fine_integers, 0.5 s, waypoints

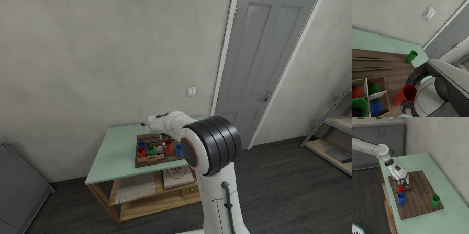R 660 122 149, 1 0 -100, 77 -64 1, 46, tips 21 33 176, 34 100 178, 9 101 178, -14 57 86, -30 57 77. Camera 31 146 770, 84 -11 -54, -13 -99 0
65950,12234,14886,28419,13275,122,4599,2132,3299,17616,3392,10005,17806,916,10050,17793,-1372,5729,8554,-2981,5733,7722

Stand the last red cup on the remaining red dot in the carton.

68368,18003,22738,28425,13286,52,3100,2151,4036,17479,3366,9661,17758,904,9602,17685,-1467,5877,8019,-3021,5883,7310
